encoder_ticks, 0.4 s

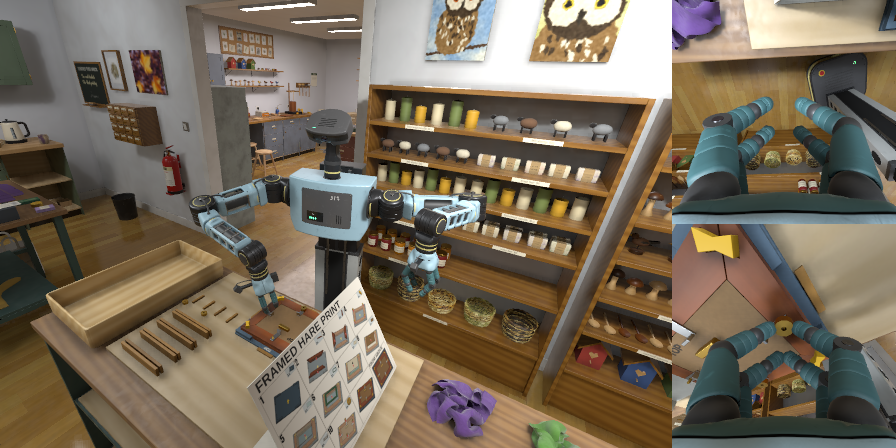R joints 80 45 -95 112 -91 76 27, 389 -104 63, -13 16 -98, -77 -63 0, 15, tips 18 -15 130, 19 16 130, -19 6 128, -19 -7 128. L joints 67 101 -56 132 -79 96 -76, 320 372 212, 0 0 -100, -32 -95 0, 21, tips 18 19 131, 19 -19 131, -19 -19 131, -19 19 131. Torso joints 722. Base. Camera 1159 336 787, -87 -25 -42, -29 96 4
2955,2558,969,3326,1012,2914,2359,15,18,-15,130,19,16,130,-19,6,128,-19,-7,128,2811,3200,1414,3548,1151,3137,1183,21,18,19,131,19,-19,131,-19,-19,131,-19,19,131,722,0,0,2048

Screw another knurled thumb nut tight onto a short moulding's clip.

2920,2602,991,3409,844,2855,3154,0,18,-8,128,19,5,126,-19,3,127,-19,-4,127,2811,3199,1415,3547,1150,3138,1183,21,18,19,131,19,-19,131,-19,-19,131,-19,19,131,722,0,0,2048
